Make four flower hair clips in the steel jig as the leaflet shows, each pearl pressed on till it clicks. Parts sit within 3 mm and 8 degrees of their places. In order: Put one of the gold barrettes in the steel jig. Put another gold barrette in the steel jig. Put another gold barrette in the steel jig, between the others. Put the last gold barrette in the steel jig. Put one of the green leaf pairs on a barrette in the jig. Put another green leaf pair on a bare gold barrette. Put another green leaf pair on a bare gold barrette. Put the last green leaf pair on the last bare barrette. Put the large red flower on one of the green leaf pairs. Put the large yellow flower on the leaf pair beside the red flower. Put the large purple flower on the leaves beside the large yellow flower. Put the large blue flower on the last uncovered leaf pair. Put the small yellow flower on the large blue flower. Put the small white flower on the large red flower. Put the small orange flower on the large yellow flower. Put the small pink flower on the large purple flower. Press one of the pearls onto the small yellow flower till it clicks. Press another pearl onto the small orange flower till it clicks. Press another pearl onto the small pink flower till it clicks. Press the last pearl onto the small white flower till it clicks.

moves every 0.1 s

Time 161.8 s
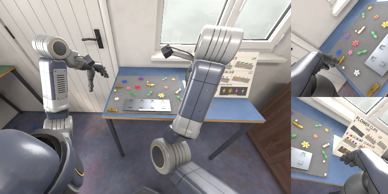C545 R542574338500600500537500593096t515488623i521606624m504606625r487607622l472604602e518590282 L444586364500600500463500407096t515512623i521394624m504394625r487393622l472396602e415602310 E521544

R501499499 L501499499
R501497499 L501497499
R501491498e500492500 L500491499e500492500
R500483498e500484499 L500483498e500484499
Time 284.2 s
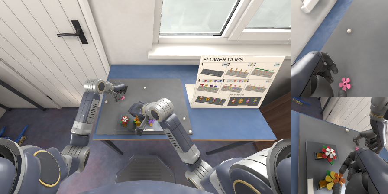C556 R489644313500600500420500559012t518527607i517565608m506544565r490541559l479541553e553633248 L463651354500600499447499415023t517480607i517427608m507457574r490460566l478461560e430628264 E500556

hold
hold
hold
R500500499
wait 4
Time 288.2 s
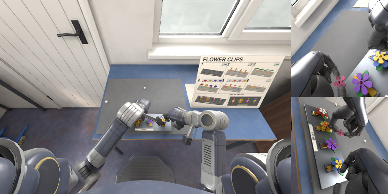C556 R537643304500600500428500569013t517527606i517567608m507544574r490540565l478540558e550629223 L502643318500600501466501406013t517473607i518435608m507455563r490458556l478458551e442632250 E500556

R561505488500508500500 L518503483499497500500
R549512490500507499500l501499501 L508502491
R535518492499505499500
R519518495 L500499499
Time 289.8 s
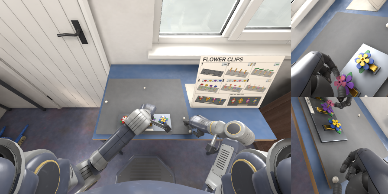C556 R560653299500600499436500577013t517527606i517567608m507544574r490540566l479539559e544628220 L507645313500600500464500407013t518473607i518435608m507455563r490457556l478458551e442632249 E500556

R499508499t500504500i500496500 L500505499i501506498
R499506499t501505500i501495500 L499505499
R500503499 L499505499
Rt500503500i500495500 L500505500
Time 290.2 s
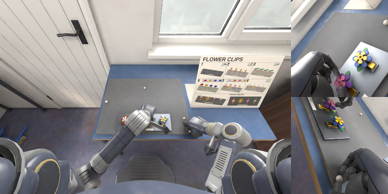C556 R560656299500600500436500577006t518531606i518562608m507544574r490540566l479539559e544627219 L506648313500600500462500407013t518473607i518435609m507455563r490457556l478458551e443633245 E500556

Ri500495500 L500504499
Rt500501500
Rt500502500
Rt500500499i500499499
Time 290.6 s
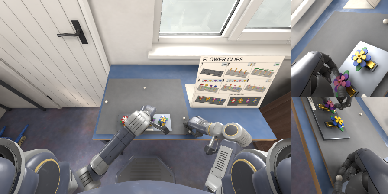C556 R560656300500600500436500577003t517533607i518559608m507544574r490540566l479539559e544627219 L507649313500600500462500407013t518473607i518435609m507455563r490457556l478458551e443633244 E500556

Rt501502498i501497498m500500498r500501498l500500498
Rt501504497i501495497m500500497r500500497l501500497
Ri501496498m500500497
Rt500504498i501495498m500500497r500500497l501501497
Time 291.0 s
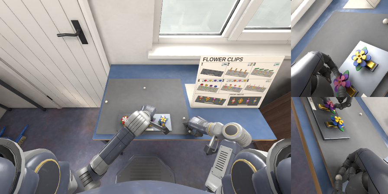C556 R560656300500600500436500577001t518534605i519557607m507544572r490540564l479539557e544627219 L507649313500600500462500407013t518473607i518435609m507455563r490457556l478458551e443633244 E500556

Rt500504499m500500497r500500497
R499499499m500500497l500500498 Lt500497499i501505498
R499493499m500500497r500500497l500500498 Lt500499499i500502499
R500485499m500500497l500500498 Lt500501500i500499500
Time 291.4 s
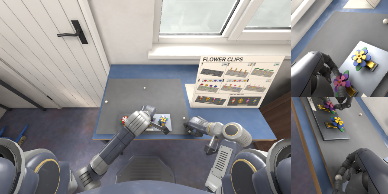C556 R560655299500600500436500577001t518534606i519557607m507544568r490540561l479540554e544627219 L507649313500600500462500407013t518473607i518435609m507455563r490457556l478458551e443633244 E500556

R500478500 Lt500502500i500498500
R498473500500501500500t500505498i500494498m500500497r500501498l500501498 L500499500t500504500i500496500
R490476503500503500500 L500494500t499505501i499495500
R480482507500506500500 L499488502500499500500t500499500i499500500m500501505r500502504l501502502
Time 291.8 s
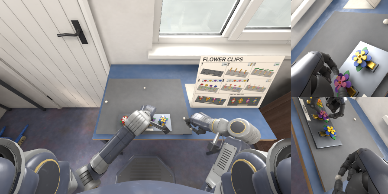C556 R558645300500600501438499578001t517534606i518557608m507544565r490541558l479541552e545629223 L507648314500600501462500407019t518476607i518431609m507455563r490457556l478458551e442633246 E500556

R463491513499510500500m500501498r500501498l500501499 L497486514500495500500t500497500m500502507r500501503l501503503
R449498519499514500500 L495487529500489500500t500496499i500503499m500501508r500502507l500501504e490493552
R443500522500516500500 L493491546500483500500m500500506r500501504l500501503
R444500521501516500500i501495497r499502499 L491496560500479500500m500500505
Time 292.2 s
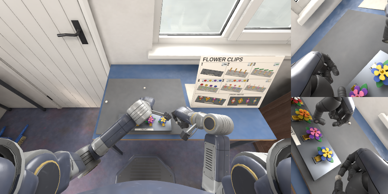C556 R538643308500600499454501589001t517534606i518557608m507545563r490541556l478542551e551628220 L505643326499600501478500403014t517473606i517433608m507456571r490459562l478460555e440630266 E500556

R457499516502513500500 L490499565500477499500r500500502l500500502
R472499510502508500500 L490499565500477499500l500500502
R486500504 L490500564501477500500r500500502
R496500500500501501500 L491503562501478500500r500500502l500500502e514475539
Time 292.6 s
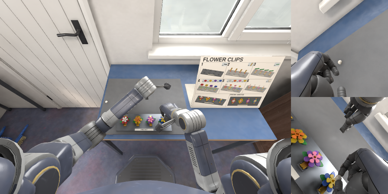C556 R525643313501600500466500594001t517534606i518557608m507545563r490543556l478542551e555630225 L501643355500600500513500401013t517473606i517433608m507457574r490459564l478461557e444620287 E500556

L492511551501482500500r500500502
L493518536501487500500l501500502
L496518518501493500500
L498515505
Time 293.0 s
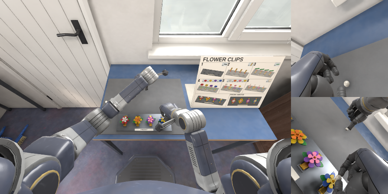C556 R525643313500600500467500594001t517534606i518557608m507545563r490543556l478542551e554630225 L498649372500600499533499406013t517473606i517433608m507457574r490459566l479461559e449614296 E500556

L499509500
L500503498501500500500
hold
hold
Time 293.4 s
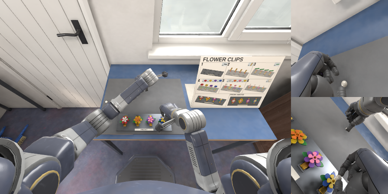C556 R525643313500600500466500594001t517534606i518557608m507545563r490543556l478542551e554630225 L498651373500600500534500406013t517473606i517433608m507457574r490459566l479461560e449614295 E500556

hold
hold
R501503499 L499504499
R502507499 L499509499
R501507499 L499510499
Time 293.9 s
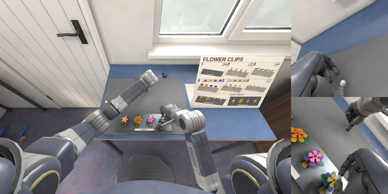C556 R525644313500600500466500594001t517534606i518557608m507545563r490543556l478542551e554630224 L498653373500600500534500406013t517473606i517433608m507457574r490459566l479461560e449615294 E500556

R500505500 L500508499t500496500i500504500
R500504500 L500505499t500495500i500505500
R500504499 L500502499
R500504499 Li500505500
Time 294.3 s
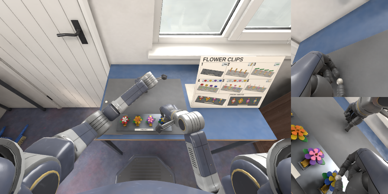C556 R525647313500600500466500594001t517534606i518557608m507545563r490543556l478542551e554629222 L498656372500600500534500406007t517469606i518437608m507457574r490459566l479461560e449615294 E500556

R500503499 Li500505500
R500503499 Lt500499500i500505500
R500503499 Lt500498500i500505500
R500503499t502504499 Lt500497500i500505500
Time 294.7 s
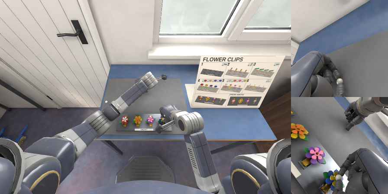C556 R525647313500600500466500594001t517534606i519557607m507545563r490543556l478542551e554629222 L498656373500600500534500406004t517468606i518441608m507457574r490459566l479461560e449615294 E500556

R500503499 Lt500500499i500501499
Lt501497498i501503497m500500498r500500498l500500498
Rt501502500i501496499m500500502r500500501l501500501 Lt501495497i501505496m500500497r500500497
Lt501495498m500500497l501500497
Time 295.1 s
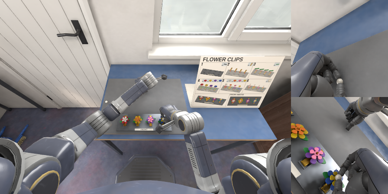C556 R525647314500600500466500594001t518534606i519557607m507545563r490543556l478542551e554629222 L498656373500600500534500406002t518467606i519443607m507457572r490459564l479461558e449615294 E500556

R499503499t501503499m500500503r500499502l501499502 Lt501495498m500500497r500500497l501500497
Lt500495498i501506498m500500497r500500497
Rt500504499i500495498m500499500 Lm500500497l500500498
Rm500500499r500500499l500500499 Lm500500497r500500497l500500498
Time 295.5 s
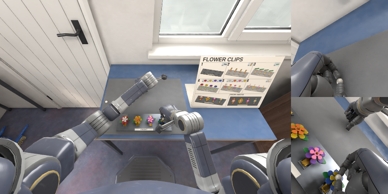C556 R525648314499600500466499594001t518534606i519557607m507545566r490542558l479541553e554629222 L498656373500600500534500406001t518466606i518443608m507457569r491460561l479461555e449615294 E500556

hold
R500500499500500500500m500501498r500501498 Lm500500497r499500497l500499498
hold
Rt501505498l500501499 Lm500500497r499499498l500499498
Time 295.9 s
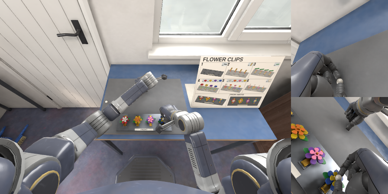C556 R525647314499600500466499594002t518534606i519557607m507545563r490543556l478541552e554629222 L498656373500600500534500406001t517466606i518443608m507456565r490460558l479460553e449615294 E500556

hold
R500500499
Lm500499499r500498499l500499499
hold
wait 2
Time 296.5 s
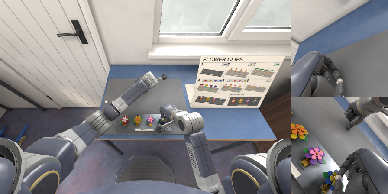C556 R525647314499600500466499594002t518534606i518557608m507545563r490543556l478542551e554629222 L498656373500600500534500406002t517466606i518443608m507456563r490457556l478459551e449615294 E500556

Rt501503499i501497499 L500493499
Rt500501500i500499500 L499485498
Rt500498500i500501500 L498477491500503500500
R500500499t500497501i500503500 L497474480500507500500
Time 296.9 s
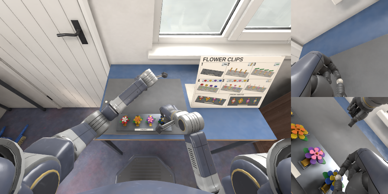C556 R525647313499600500466500594003t518533606i518558608m507545563r490543556l478542551e554629222 L498648370500600501530501405002t517466606i518443608m507456563r490457556l478459551e448615294 E500556

R500496499t500495501i499504500 L494477464500512500500
R503492499500499500500t500493500i499508500m500499502r500499502l500499501 L492483451499516500500
R514488501500495500500t500496500m500499505l500498504 L491490444499519500500
R529488503500490499500m500500506r500498506l501497504 L492497441500520500500e483523452
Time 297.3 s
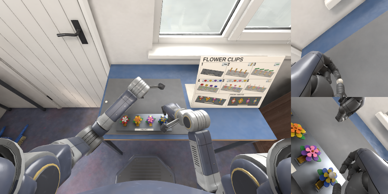C556 R530644314500600500461500592013t518527607i517566608m507544566r490542558l478540553e554630224 L494642348501600501505501400002t517466606i518443608m507456563r490457556l478459551e441624280 E500556

R547494506500484499500m500500506r500499504l501499505 L492501440500520501500
R557502509500481500500m500500506 L491502441499520501500
R550510508500483501500t499500500r500500502l500500503 L492501444499519500500
R537517505500487500500m499499503r500500502l501499502 L493500448499517500500
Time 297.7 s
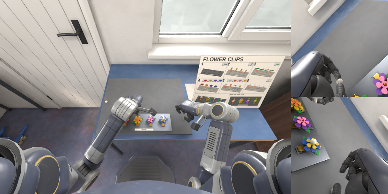C556 R550645317499600500442500581013t518527607i517566608m507544573r490541562l478539557e549632235 L491642326500600501480501402002t517466606i518443608m507456563r490457556l478459551e441632251 E500556

R521517502500493499500r500500502l500500502 L495500459499514501500
R507514500r500500502 L496501473500509501500e517494458
R501509500r500500502l500500501 L497501486500504500500e507496479
L498501495
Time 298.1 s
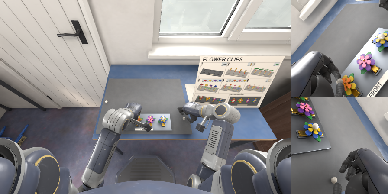C556 R556651318500600500437500577013t517527607i517566608m506543574r490541565l478539559e549632237 L489642314500600500466500406002t517466606i518443608m507456563r490457556l478459551e449631230 E500556

R499500499
Rr500499501
R499500499500499500500
R499503499 L500503499
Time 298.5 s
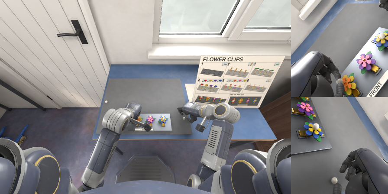C556 R555652318500600500436500577013t517527607i517566608m506543574r490540566l478539559e549632236 L489643314500600500466500406002t517466606i518443608m507456563r490457556l478459551e449631230 E500556

R499508499 L500506499
R499510498 L500506499
R500508499t500504500i500496500 L500505499
R500505499t500505500i500495500 L500504499
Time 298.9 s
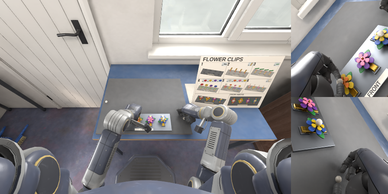C556 R555655318500600500436500577010t517529607i517565608m506543574r490540566l478539559e549632235 L489645314500600500466500406002t517466606i518443608m507456563r490457556l478459551e450630228 E500556

R500503499i500495500 L500504499
Ri501495500 L500504499
Rt501502500i501495500 L499503499
Ri501495500 L499502499
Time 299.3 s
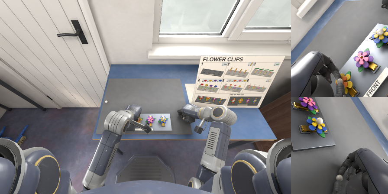C556 R555656318500600500436500577003t518532607i518559608m506543574r490540566l478539559e548632234 L489647314500600500466500406002t517466606i518443608m507456563r490457556l478459551e450630226 E500556

Rt500503500i500494500 L500503499
Rt500499499i500498499 L500503499
Rt500502498i500497498m500500499r500501499l501500499 L499503499
Rt500504496i501495496m501500497r500500497l501500497
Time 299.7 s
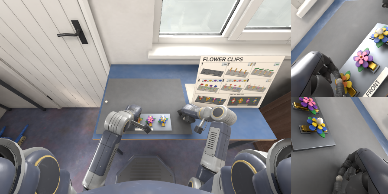C556 R555656318500600500436500577002t518532606i518557608m506543573r490540565l479539559e548632234 L489647314500600500466501406001t517466606i518443608m507456563r490457556l478459551e450630226 E500556

Rt500505497i501496497
R499500500t500505498i501494497m500500497r500500497
Rm500500497r500500497l501501497
Rm500500497r500500497
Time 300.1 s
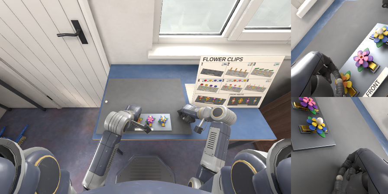C556 R555656318500600500436500577001t518534606i518557608m506543569r490540562l479539555e548632234 L489647314500600500466501406001t517466606i518443608m507456563r490457556l478459551e450630226 E500556

Rm500500497r500500497
Rm500500497r500500497l500500498 L500500499500500500500
hold
Rm500500497r500501497l500500498
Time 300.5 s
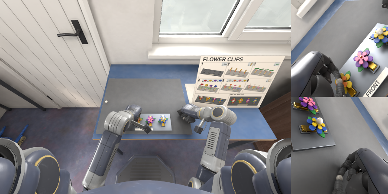C556 R555656318500600500436500577001t518534606i518557608m507543566r491540559l479540553e548632234 L489647314500600500466501406002t517466606i518443608m507456563r490457556l478459551e450630226 E500556

hold
L500500499
Rm500501499r499501499l500501499
hold
hold
Rm500501499r500502499l500501500
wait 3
